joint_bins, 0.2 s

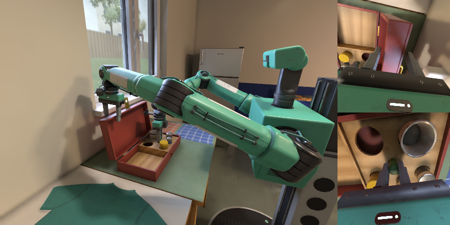R joints 114 13 -119 85 -63 71 -122, 619 -19 69, -1 0 -100, 6 -100 0, 21. L joints 116 12 -117 42 -60 94 -65, 783 177 242, 5 0 -100, 100 -1 5, 58. Torso joints 459. Base. Camera 290 775 516, 31 -90 -31, -94 -33 2

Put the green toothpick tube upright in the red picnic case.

128 128 128 128 128 128 128 83 128 128 128 128 128 128 128 135 128 128 128 128
